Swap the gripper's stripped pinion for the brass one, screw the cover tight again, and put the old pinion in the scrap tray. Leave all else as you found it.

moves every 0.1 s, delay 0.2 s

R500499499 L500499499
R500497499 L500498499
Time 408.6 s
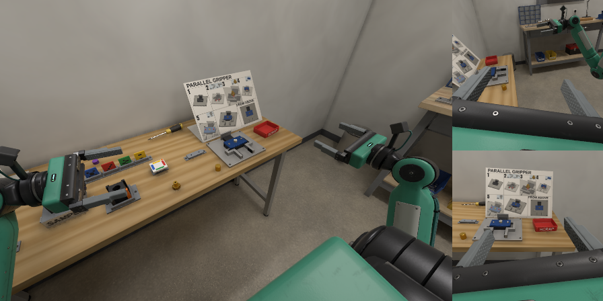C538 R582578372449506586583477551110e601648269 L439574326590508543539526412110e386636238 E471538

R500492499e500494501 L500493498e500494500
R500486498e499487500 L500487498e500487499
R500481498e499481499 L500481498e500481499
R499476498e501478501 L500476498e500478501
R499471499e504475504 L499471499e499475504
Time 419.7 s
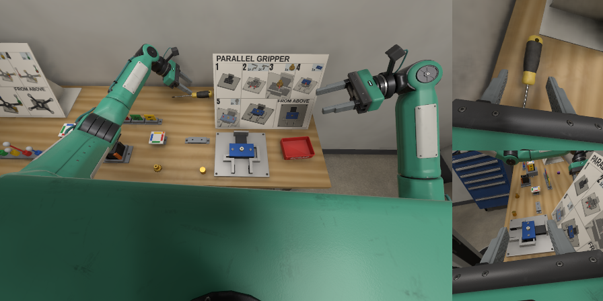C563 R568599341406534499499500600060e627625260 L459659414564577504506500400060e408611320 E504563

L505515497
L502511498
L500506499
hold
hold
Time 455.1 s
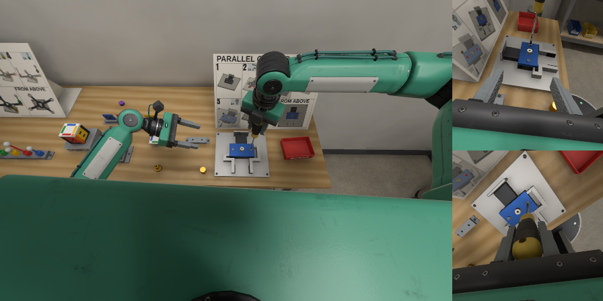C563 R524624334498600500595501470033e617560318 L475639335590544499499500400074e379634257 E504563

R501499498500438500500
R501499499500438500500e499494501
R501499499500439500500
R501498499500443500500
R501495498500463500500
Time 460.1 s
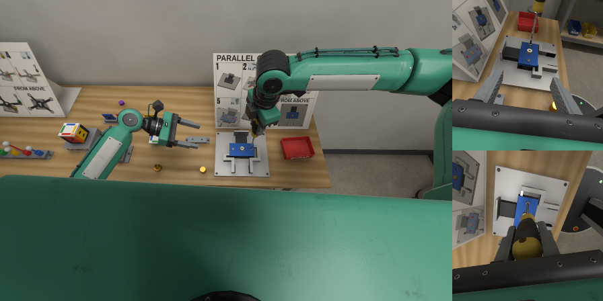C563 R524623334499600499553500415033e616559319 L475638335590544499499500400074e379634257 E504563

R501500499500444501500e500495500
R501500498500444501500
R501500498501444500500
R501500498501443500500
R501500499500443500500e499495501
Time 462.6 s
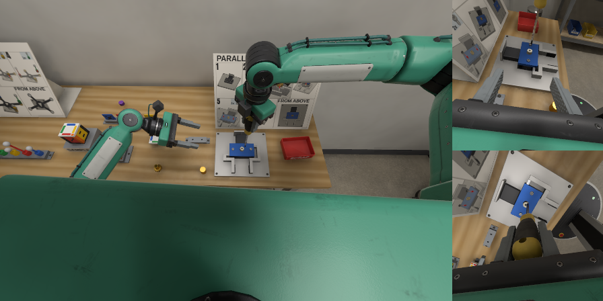C563 R517618334499600500543500410033e610556323 L475639335590544499499500400074e379634257 E504563

R493499498499554500500
R493499499499554500500
R493499500500554500500e494504503
R493499499500554500500e494501503
R493499498500554500500e494503503
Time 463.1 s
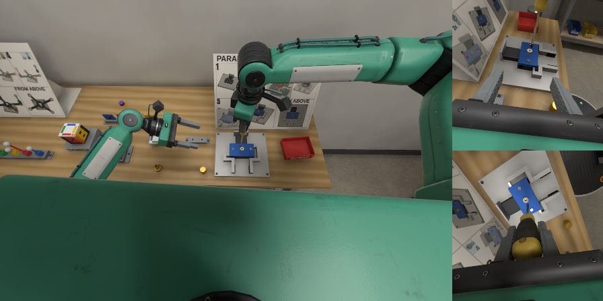C563 R513619334499600500448499414033e606558325 L475639335590544499499500400074e379634257 E504563

R493499499499554500500e494505503
R493498500500553500500e494504503
R493498499500554500500e493503503
R493499498500554500500e493503503
R494500499500554500500e495505502
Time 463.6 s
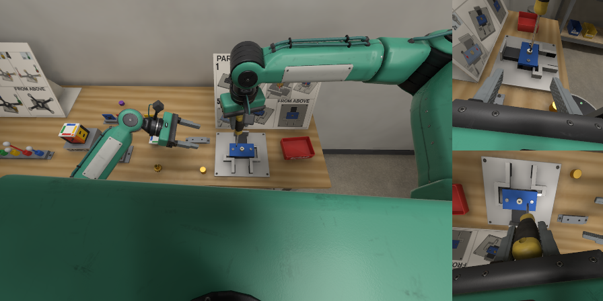C563 R509618334499600500400499495033e602559326 L475639335590544499499500400074e379634257 E504563

R495500499500554500500e494505502
R497502499500552501500e496504501
R499502499500543501500
R501501499500532500500
R501500498500518500500
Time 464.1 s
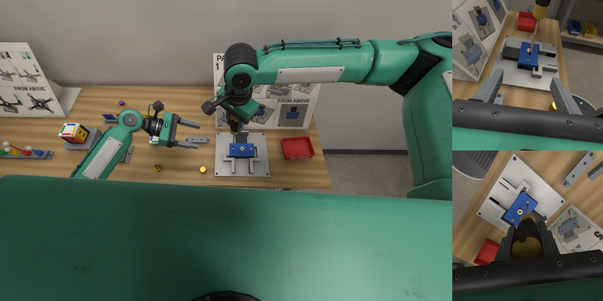C563 R506619334498600500436499577033e600561327 L475639335590544499499500400074e379634257 E504563

hold
R501499499500501500500
hold
R501500499500501500500
R500502499500507500500
R500505498500513499500
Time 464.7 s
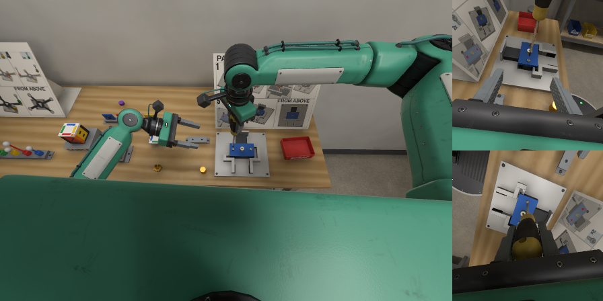C563 R506619334499600500449499586033e600562327 L475639335590544499499500400074e379634257 E504563

R500507498500515499500
R501507499500515500500
R501508499500510500500
R501508499501500500500
R501505499501476500500
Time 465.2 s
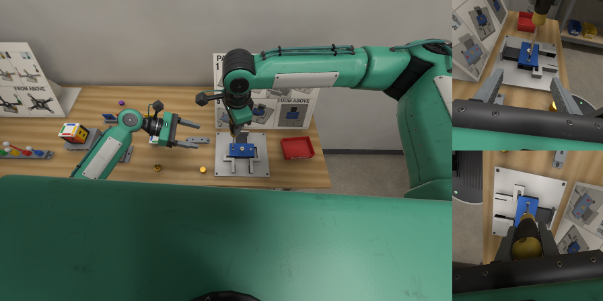C563 R506623334500600500470500595033e600565327 L475639335590544499499500400074e379634257 E504563

R501502499500453500500e499493501
R501502500499442500500
R501502500499440500500
R501502499500439500500
R500502499500439500500e499493501
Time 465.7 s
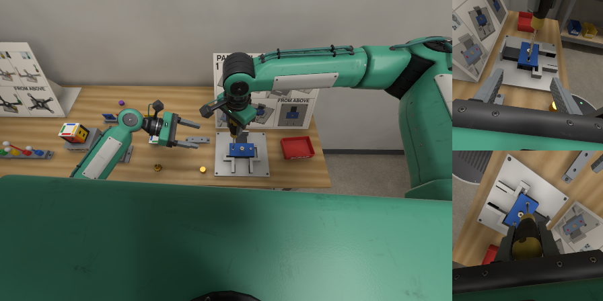C563 R506624334500600500419500558033e599562328 L475638335590544499499500400074e379634258 E504563

R500502499500439500500
R500501499500439500500
R500501499500439500500
R500501499500439500500e497495501
R500501499500439500500
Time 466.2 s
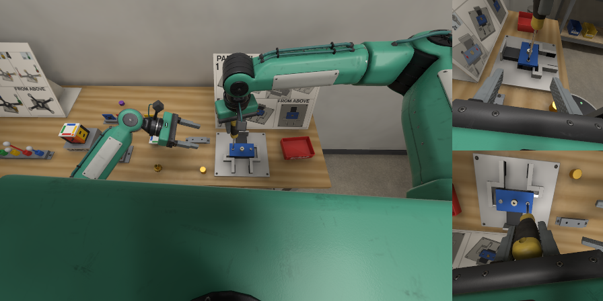C563 R506624334500600500411500454033e599560328 L475639335590544499499500400074e379634257 E504563

R500501498500440500500
R500501498500440500500
R501501498500439500500e498493501
R501501499500439500500 Le501500501
R500501498500440500500
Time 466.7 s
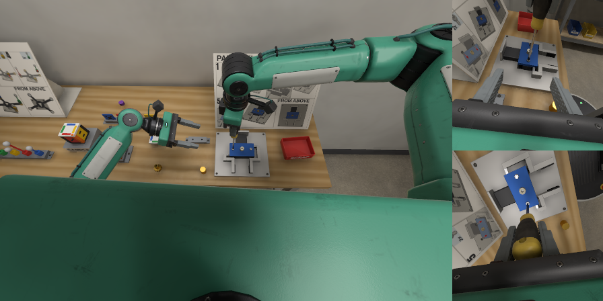C563 R506624334500600500500500400033e598556329 L475638335590544499499500400074e379635258 E504563

R500501498500440500500
R501501498500440500500
R501501499500440500500
R501501499500440500500
R501501498500440500500
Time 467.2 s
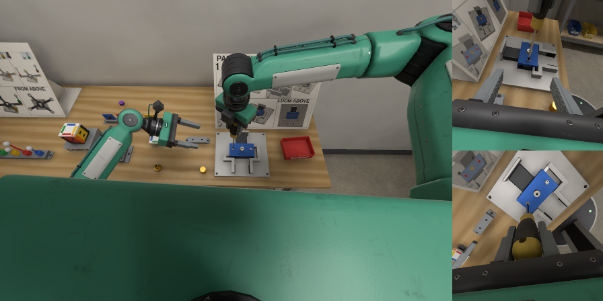C563 R506624334500600500589500454033e598554329 L475639335590544499499500400074e379634257 E504563

R501501498500440500500e499497500
R501501499500439500500
R501501499499439500500
R501501499499440500500
R501500499500444500500e500496500
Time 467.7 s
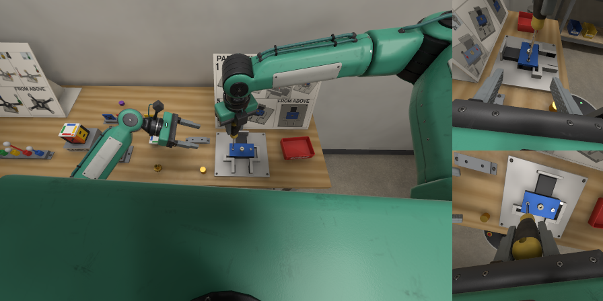C563 R506624334500600501581500559033e598553329 L475639335590544499499500400074e379634257 E504563

R501497498500465500500
R501493498500491500500
R501493498500523500500
R500496499500547501500e500499500
R500499499500559501500 Le500500502
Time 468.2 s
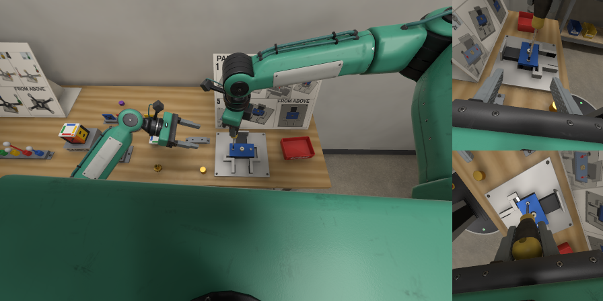C563 R506623333500600500535500594033e598551328 L475639335590544499499500400074e379634257 E504563

R500499499500561500500
R501500499500561500500e499503500
R500497500501561500500
R500499499500562500500
R500499499500562500500e500505501
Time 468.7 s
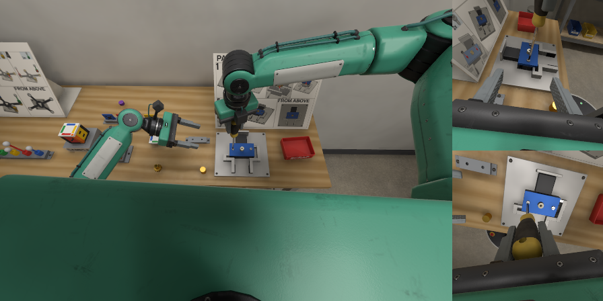C563 R506622333499600500599501514033e598551328 L475639335590544499499500400074e379634257 E504563

R501499499500561500500
R501499499500561500500e501502500
R501500499500562500500
R501499500500562500500e500501501
R501499499500562500500
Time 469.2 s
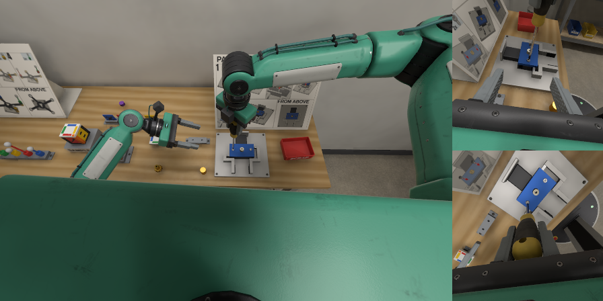C563 R506623334500600500556500417033e598554328 L475639335590544499499500400074e379634257 E504563

R501499499500561500500
R501499499500561500500e500503500
R501499499501562500500
R501499499501562500500
R501499499500561500500e503506499
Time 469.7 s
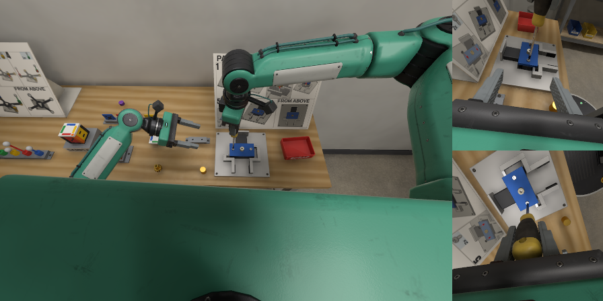C563 R506622334500600500449500414033e598554328 L475638335590544499499500400074e379634257 E504563

R502499499500561501500 Le502499501
R502499499500562501500e502502499
R501501498500562500500
R500497500500558500500
R501500498500537500500
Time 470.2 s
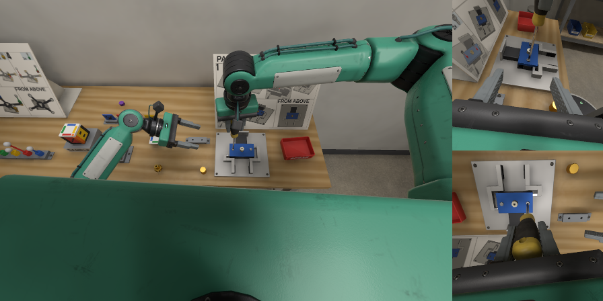C563 R506622334499600500400499508033e599557328 L475639335590544499499500400074e379634257 E504563

hold
R501499499501502500500
hold
hold
R500503499
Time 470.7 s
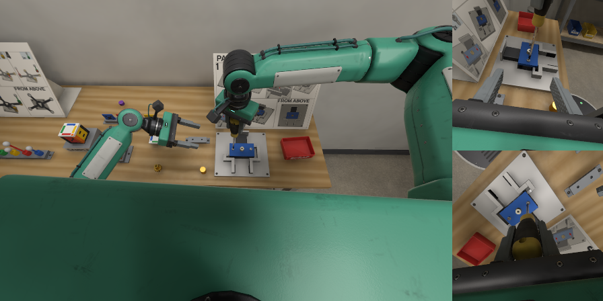C563 R506623334500600500414500550033e599558328 L475639335590544499499500400074e379634257 E504563

R500506499500496500500
R500505499500477500500
R501501500500457500500e500497500
R501501500500446500500
R501501500500444500500
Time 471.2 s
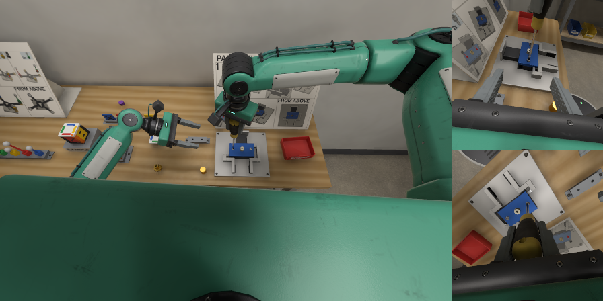C563 R506624334500600500405500530033e599558328 L475639335590544499499500400074e379634257 E504563

R500501499500444500500e499495501
R500501499500443500500
R500501499500443500500
R500501499500443500500e497495501
R500501499500443500500
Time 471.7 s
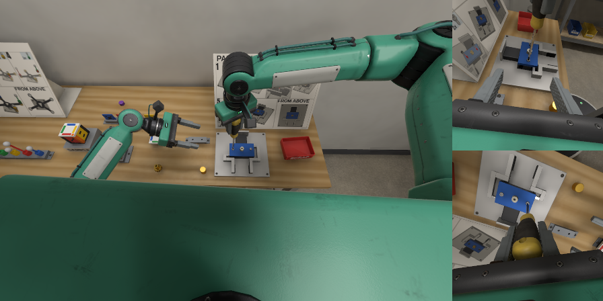C563 R506624334500600500425500434033e598556328 L475639335590544499499500400074e379634257 E504563

R500501498501443500500
R500501498501443500500
R501501499500443500500e499496501
R501501499500444500500
R501501498501444500500
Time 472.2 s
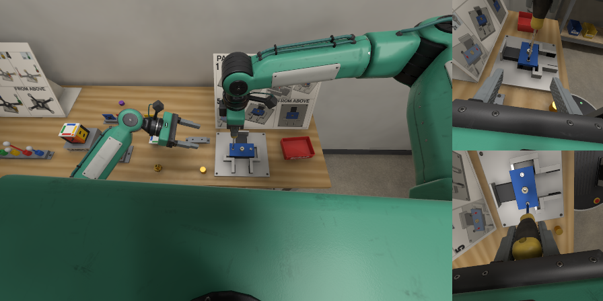C563 R506624334500600500518500402033e598554329 L475639335590544499499500400074e379634257 E504563

R501501498501443500500
R501501499500443500500e500497500
R501501499500443500500
R501501499500443500500
R501501498501443500500e500498500
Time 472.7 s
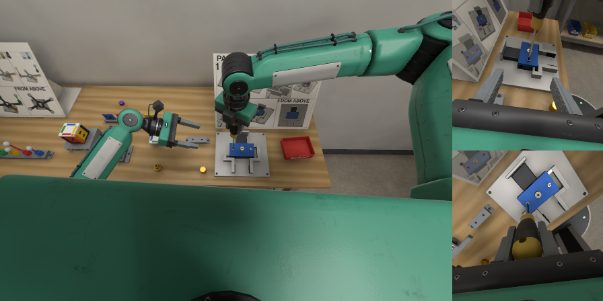C563 R506623334500600500593500464033e597552329 L475638335590544499499500400074e379634258 E504563

R501501498501444500500
R501501499500444500500e499496501
R501501500500443500500 Le501497500
R501501499500443500500
R501500499500447500500
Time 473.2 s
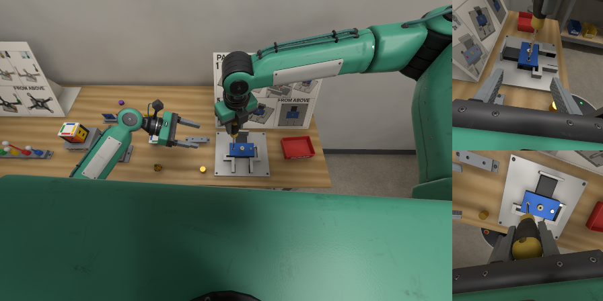C563 R506625334500600500579500562033e597552329 L475640335590544499499500400074e379634257 E504563

R501497499500466500500e500496500
R501493499500492501500
R501493499501523501500
R500496498500548500500e500500500
R500498499500559500500e499500500
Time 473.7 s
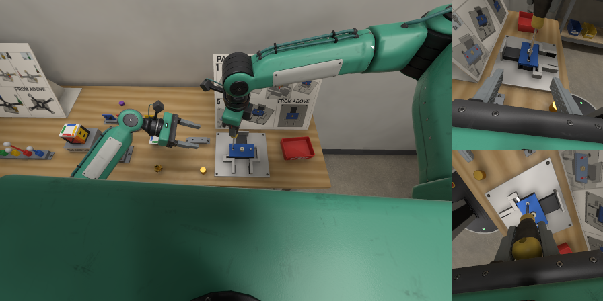C563 R506623334499600500535500594033e598550328 L475639335590544499499500400074e379634257 E504563

R500499499500561500500 Le501501502
R500499499500561500500
R500499499501561500500
R501500498501561500500
R501498499500562500500e500501500
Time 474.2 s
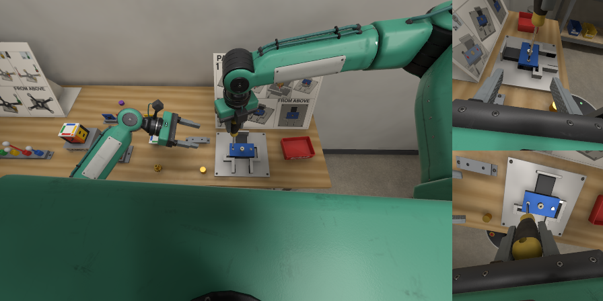C563 R506623334500600500599500515033e597550329 L475639335590544499499500400074e379634257 E504563

R500499500500562500500
R500499500500562500500
R501499499500561500500e500503500
R502499499500561500500
R501499499501562500500
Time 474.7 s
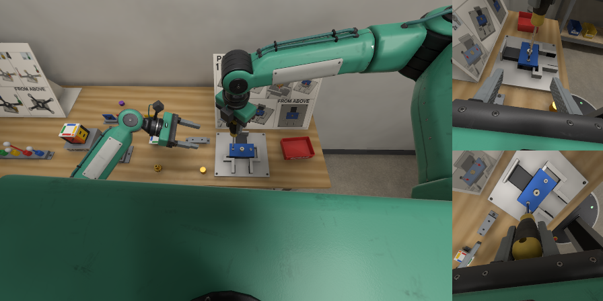C563 R506622334500600500556500417033e597551329 L475639335590544499499500400074e379634257 E504563

R501500499501562500500e499503500
R501499499500562500500
R501499499500561501500e501503500
R501499499500561501500
R501499499500562500500e501503500
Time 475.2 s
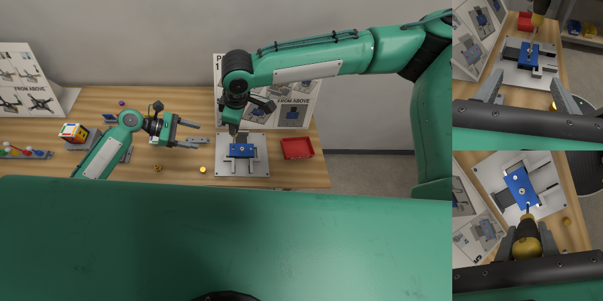C563 R506622334500600500450500414033e598552328 L475639335590544499499500400074e379634257 E504563

R501499499500562500500
R501499499501562500500e501501500
R501499498501561500500
R501499498500557500500
R501499498500537501500
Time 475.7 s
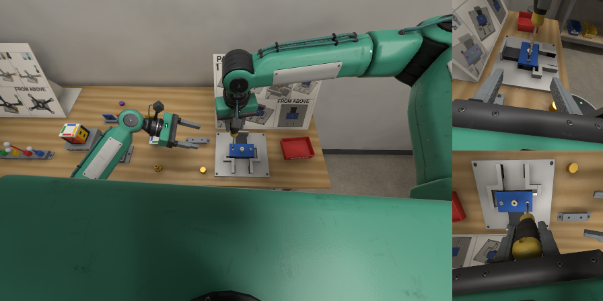C563 R506623334500600500400500508033e598554328 L475639335590544499499500400074e379634257 E504563

hold
R501499499501502500500
hold
R500499499500501500500
hold
